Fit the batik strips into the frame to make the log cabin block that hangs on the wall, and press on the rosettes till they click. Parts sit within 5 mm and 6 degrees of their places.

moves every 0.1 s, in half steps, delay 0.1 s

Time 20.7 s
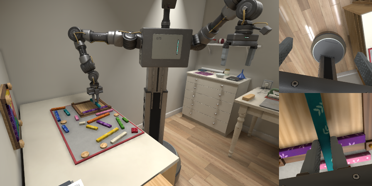C520 R417621522500600500579500562018e387497536 L608524417500600500401500488110e634446475

R540512580e498520456
R527510555e498526466
R513506525
R504502506500500500500
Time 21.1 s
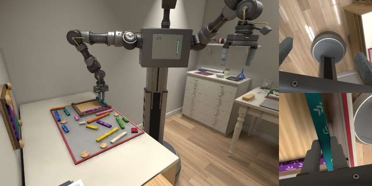C520 R424623536500600500578500562018e387500529 L608524417500600500401500488110e634446475

hold
hold
hold
hold
R483510521
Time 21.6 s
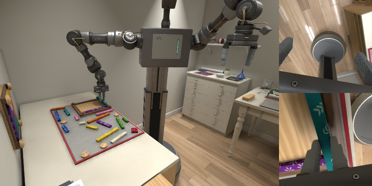C520 R425623536500600500578500562018e387500529 L608524417500600500401500488110e634446475

R470520537e501516484 Le500502500
R474522533e501524480
R491520514
R504512500
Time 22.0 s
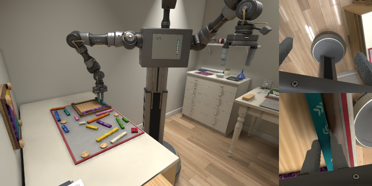C520 R420626541500600500578500562018e387503526 L608524417500600500401500488110e634447475

R508506496
R508510498
R504516498
R500514500
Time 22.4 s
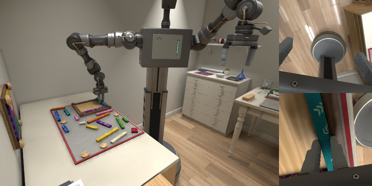C520 R421629541500600500579500562018e388506525 L608524417500600500401500488110e634447475

hold
hold
hold
hold
R500500500500500500511
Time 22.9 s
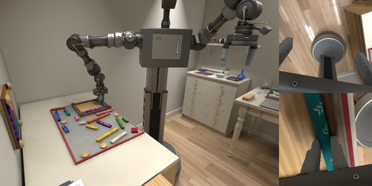C520 R421631541500600500579500562018e388508524 L608524417500600500401500488110e634447475

R500500500
hold
hold
R496484496
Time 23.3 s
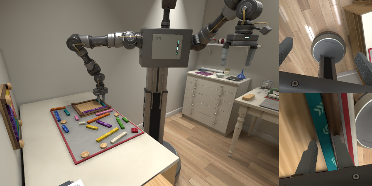C520 R421631541500600500579500562029e388508524 L608524417500600500401500488110e634447475

R488458491e499448512 Le500500500
R471446477
R446456461
R427474441500502500500
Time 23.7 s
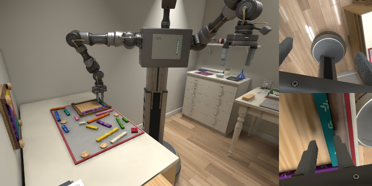C520 R420626540500600500579500562029e388500526 L608524417500600500401500488110e634447475

R415490436
R413498434500502500500
R411500432500502500500
R413500434
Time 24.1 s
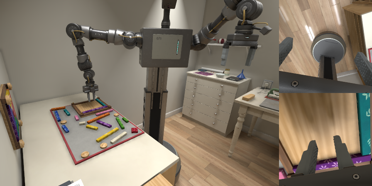C520 R403621526500600500579500561029e388490528 L608524417500600500401500488110e634447475

R413498432500502500500
R415500432500502500500
R413500434
R413500434500502502500
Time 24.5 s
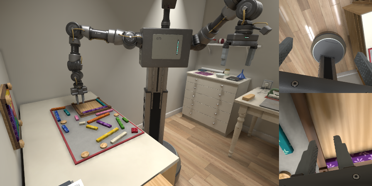C520 R386621513501600500580499560029e388490527 L608524417500600500401500488110e634447475

R413500432
R413502432500502500500
R415504434500502500500
R419506438
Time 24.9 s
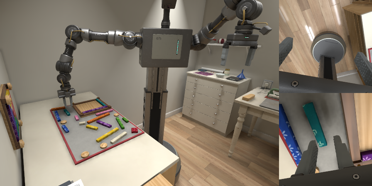C520 R371621501500600501580499560029e388496523 L608524417500600500401500488110e634447475

R429510447500502502500
R452510462
R477506481
R494500496
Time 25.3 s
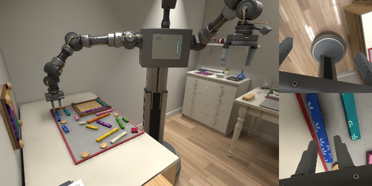C520 R355623488501600501581499558029e389508517 L608524417500600500401500488110e634447475

hold
hold
hold
hold
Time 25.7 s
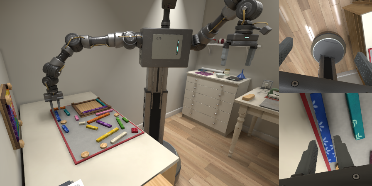C520 R354623488500600501581499558029e389509517 L608524417500600500401500488110e634447475

R500528500
R500554502498500500500
R502556502
R498536500
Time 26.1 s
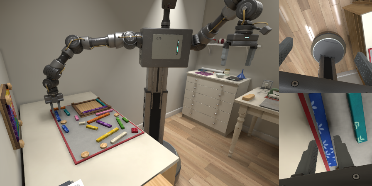C520 R354628488500600500581499558029e389513515 L608524417500600500401500488110e634447475

R500518500
R500506500
hold
hold
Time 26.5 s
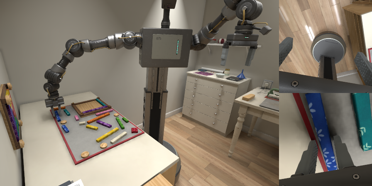C520 R354633488500600500581500558029e390517514 L608524417500600500401500488110e634447475

hold
R500500500500500500470
hold
hold
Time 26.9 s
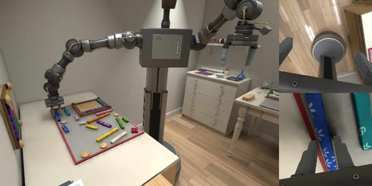C520 R354633488500600500581500558029e390517514 L608524417500600500401500488110e634447475

hold
hold
hold
R504480502
R508444504
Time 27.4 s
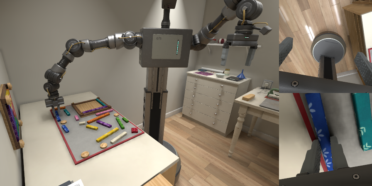C520 R354633488500600500581500558018e390517514 L608524417500600500401500488110e634447475

R525428511500488500500
R553442523500462500500
R578470532500442500500
R586488538500434500500
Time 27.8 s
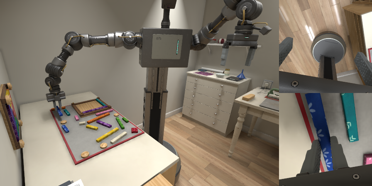C520 R359623490500600500575500567018e388504519 L608524417500600500401500488110e634447475

R588498538502434498500e499466524
R588500538502434498500e501470518
R588500538500434498500e501476516
R590500542500434500500e502478506
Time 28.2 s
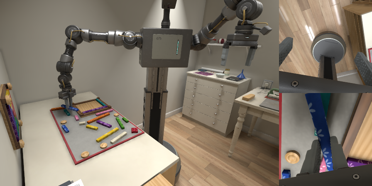C520 R376621497500600500537500593018e388495524 L608524417500600500401500488110e634447475

R590498538500432500500e500484508
R590500538500434500500e500490504
R588502536500434498500
R588506540500434498500
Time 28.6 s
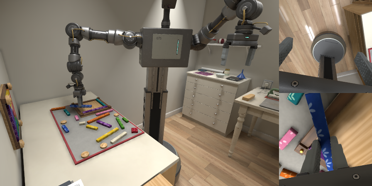C520 R394621506499600500492500600018e388492525 L608524417500600500401500488110e634446475

R582508536500434498500
R570510531500434500500
R551510522500446500500
hold
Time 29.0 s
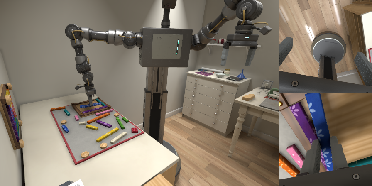C520 R410622513500600500449500586018e388494524 L608524417500600500401500488110e634447475

R506502502500492500500
hold
hold
R500510500
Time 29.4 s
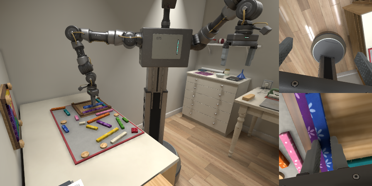C520 R413623515500600500438500579018e388495524 L608524417500600500401500488110e634447475

R500522500
R500528502
R498526500
R504520500
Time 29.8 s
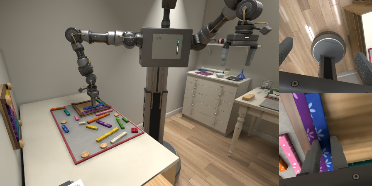C520 R413627515500600500438500579018e388499523 L608524417500600500401500488110e634447475

R506512500
hold
hold
hold
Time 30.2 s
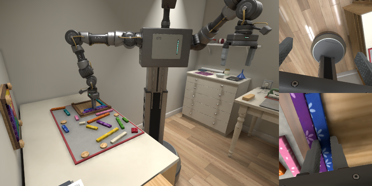C520 R413630514500600500438500579018e388502522 L608524417500600500401500488110e634447475

hold
R500500500500500500511
hold
hold
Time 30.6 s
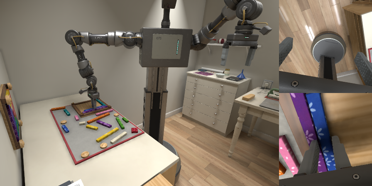C520 R414630514500600500438500579029e388502522 L608524417500600500401500488110e634447475

hold
R502494500
R508472494500506500500
R517450485500514500500
R535454470500534500500
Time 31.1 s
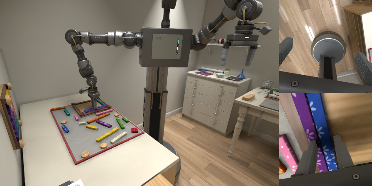C520 R414628514500600500439500579029e388500522 L608524417500600500401500488110e634447475

R554472457500552500500
R565490445500562500500
R569498441500562500500
R571502439500562500500
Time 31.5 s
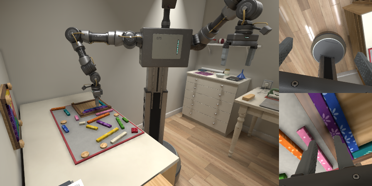C520 R422621508500600500461500592029e388500521 L608524417500600500401500488110e634447475

R571500441500564500500
R571500441500564500500
R571500441500564500500
R573500440500564500500
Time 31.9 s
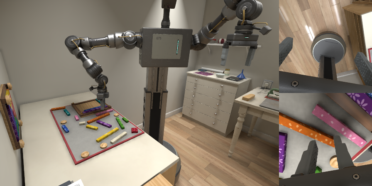C520 R438621495500600500509500600029e390514513 L608524417500600500401500488110e634447475

R571500441500564500500
R571500441500566500500
R569502441502566500500e552554411
R571502441502564500500e557534401
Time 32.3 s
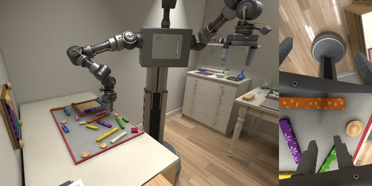C520 R452621483500600500550500586029e398530499 L608524417500600500401500488110e634447475

R571504441500564500500e561516397
R562508449500564500500e558500409
R548512460500560500500e551492426
R529508477500540500500e532492454
